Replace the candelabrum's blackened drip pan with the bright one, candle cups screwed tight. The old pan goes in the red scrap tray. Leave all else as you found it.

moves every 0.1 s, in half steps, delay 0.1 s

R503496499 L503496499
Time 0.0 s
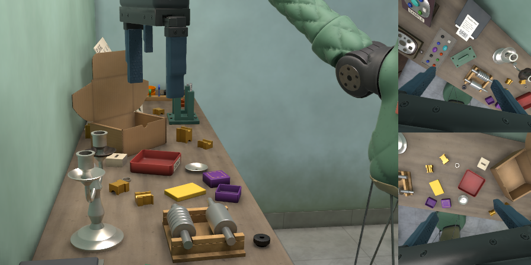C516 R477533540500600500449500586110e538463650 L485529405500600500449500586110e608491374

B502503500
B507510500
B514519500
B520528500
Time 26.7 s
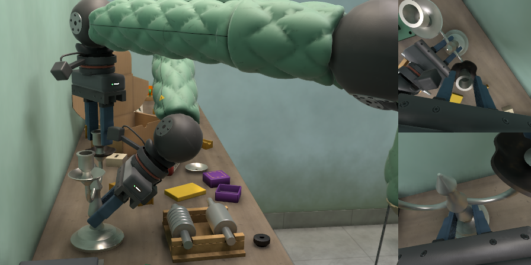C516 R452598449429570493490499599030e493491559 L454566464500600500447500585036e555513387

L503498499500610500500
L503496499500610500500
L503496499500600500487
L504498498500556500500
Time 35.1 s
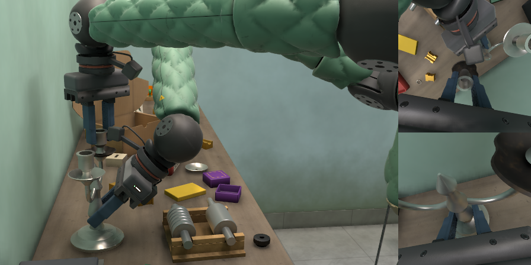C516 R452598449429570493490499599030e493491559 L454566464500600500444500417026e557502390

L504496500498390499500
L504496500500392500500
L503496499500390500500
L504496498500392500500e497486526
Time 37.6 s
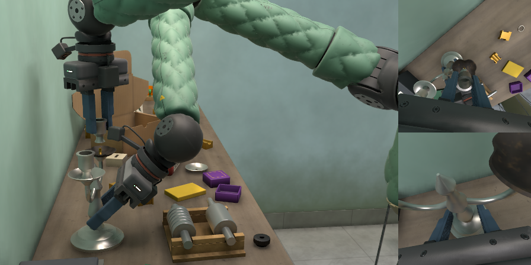C516 R452598449428569493490500599048e493491559 L454559464500600500567500574026e566474407

R522478501498502496500 L517458459500506500500
R542460503495506493500 L527468428500510500500
R563442504492510491500 L533472411502512501500
R571430504489514487503 L534478409500514500500
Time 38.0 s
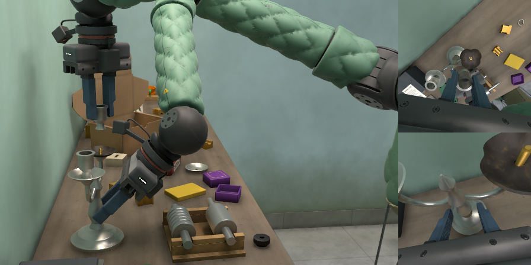C516 R458593450431572493493503600048e495487563 L458551453500600500571500571026e572469396

R559422506488518481500e515484534 L531480410500514500500
R540420507485522478508 L531482410500514500500
R520424505484524475500 L531484410500514500500
R509426501484526475504 L532484408498514499500
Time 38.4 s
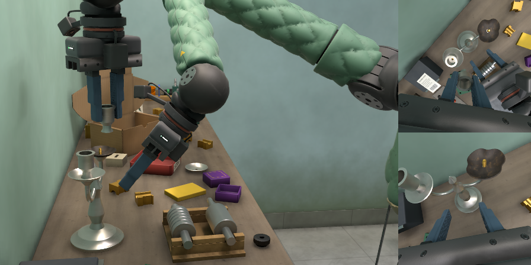C516 R470576451441580494509514599056e500482571 L465547433500600501578500563026e581467381

R504434500486526476500 L534486409498514499500
R500440504488526477503e503506515 L535486407500514500500e528510447
R494454510490526478500 L533486411500514500500
R488466514491528476504 L529484417500514500500
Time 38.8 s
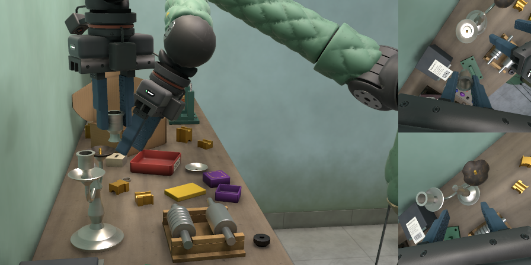C516 R470563452456589495531520593063e502481577 L472545413500600501584500554026e591466367

R483478518491528476500 L525490436500510500500
R479486520492530477503 L519492451500506500500
R476492521494530478500 L512494475
R476496521494530478503
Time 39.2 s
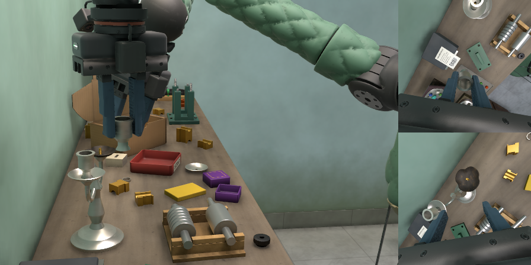C516 R465559456471596498554518582070e502483580 L476543400500600501588500548026e596467361

R475498523495528476500e484528500 L503496499
R476498526497528477503e483530497
R474498525499530478500 L503498499500502500500
R477498519500530479500
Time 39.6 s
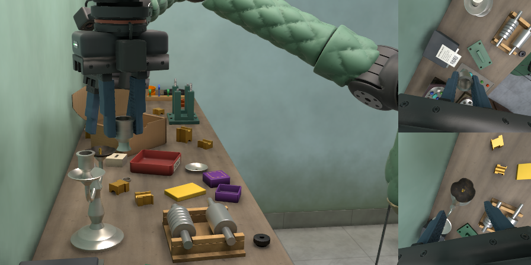C516 R459559461488599499574509567076e501487582 L476543400500600500588500548026e596467361

R482496515500524484500
R489496512502516489500
R496496507501508494500
hold
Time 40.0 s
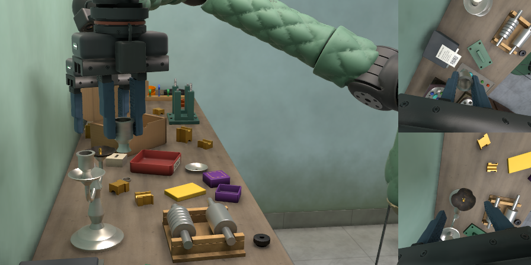C516 R455560464500600500584500554076e500488582 L476543400500600500588500547026e596467360

hold
hold
R502524501500500500497
R500552500e481528485 L503496499
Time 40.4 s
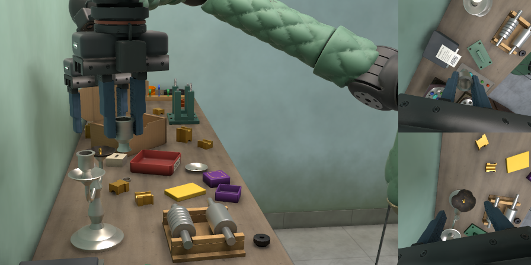C516 R455562465500600500584500554076e500489582 L476543400500600500588500547026e596467360

R500548500e481528485
R501530498e486520485
R503514499e490514485
R504508500e490512485
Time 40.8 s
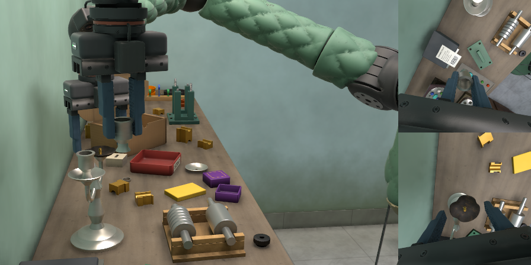C516 R454570464501600500584499554076e498492582 L476543400500600500588500547026e596467361

hold
R503498499
R503498499500500500483
hold
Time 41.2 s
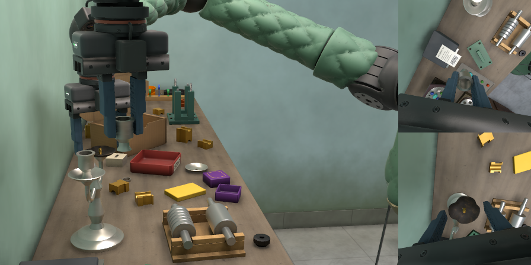C516 R454571464500600500584500554059e498493582 L476543400500600500588500547026e596467361

hold
hold
R503496499501500503495
R503492499
R503486499500500500500
